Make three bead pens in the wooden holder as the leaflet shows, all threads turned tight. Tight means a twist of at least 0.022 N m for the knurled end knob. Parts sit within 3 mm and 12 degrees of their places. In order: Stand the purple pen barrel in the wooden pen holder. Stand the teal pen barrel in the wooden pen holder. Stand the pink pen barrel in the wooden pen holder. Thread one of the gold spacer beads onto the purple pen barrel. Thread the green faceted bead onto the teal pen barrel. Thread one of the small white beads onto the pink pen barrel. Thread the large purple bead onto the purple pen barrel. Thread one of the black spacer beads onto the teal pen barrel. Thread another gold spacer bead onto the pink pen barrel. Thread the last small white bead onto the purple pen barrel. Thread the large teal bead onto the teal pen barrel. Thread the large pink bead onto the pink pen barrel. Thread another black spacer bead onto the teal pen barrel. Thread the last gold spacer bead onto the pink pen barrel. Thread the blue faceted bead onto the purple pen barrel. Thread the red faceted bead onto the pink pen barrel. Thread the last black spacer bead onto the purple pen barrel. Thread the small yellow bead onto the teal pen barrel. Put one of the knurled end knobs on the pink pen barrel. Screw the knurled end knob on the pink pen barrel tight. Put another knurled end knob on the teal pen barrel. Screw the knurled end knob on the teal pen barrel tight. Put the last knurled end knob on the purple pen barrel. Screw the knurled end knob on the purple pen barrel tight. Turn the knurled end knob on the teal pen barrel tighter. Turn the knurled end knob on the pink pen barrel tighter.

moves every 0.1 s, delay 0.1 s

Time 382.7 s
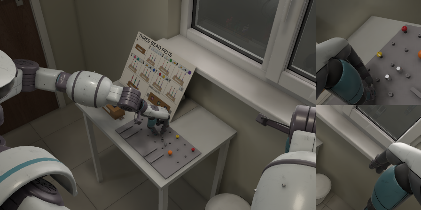C542 R591664379499600499564501577119t521486652i530630654m506630655e523628259 L507770506504600502407504463000t521458653i525431655m509446582e368698517

L500493500m500499498
L500495500
hold
hold
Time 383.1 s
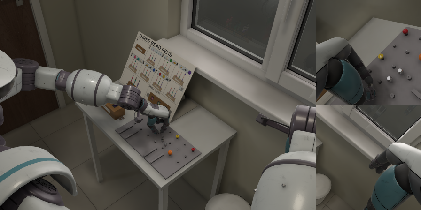C542 R591664379499600499564501577119t521486652i530630654m506630655e523628259 L507767506504600502407504463000t521458653i525431655m509445579e368697517

L500490500
L498480502e497488505
L488471510500501500500e486480508
L476469519500502500500e473477510
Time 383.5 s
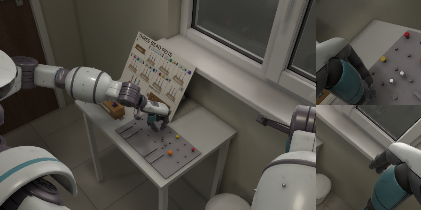C542 R591664379499600499564501577119t521486652i530630654m506630655e523628259 L506762507504600502407504463000t521458653i525431655m509445579e368696518

L467468527e463476510
L464469530499502500500e460476508
L463470531499502500500e459475506
L463471532499502500500e460475504
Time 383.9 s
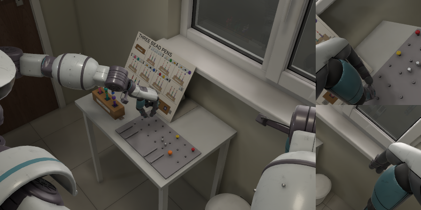C542 R591664379499600499564501577119t521486652i530630654m506630655e523628259 L493749517504600502406505466000t521458653i525431655m509445579e355686522

L462472531499502501500
L462470532500502501500
L462472532500502501500
L461473532499502500500t503491498m500499499
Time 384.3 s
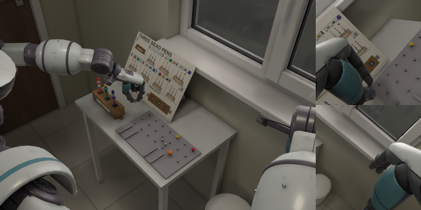C542 R591664379499600499564501577119t521486652i530630654m506630655e523628259 L478738530504600502405504468000t521458653i525431655m509445579e338677523

L460477533499502500500e463481495
L459483534499502500500e465481494
L458488536500502500500
L457493536500502501500
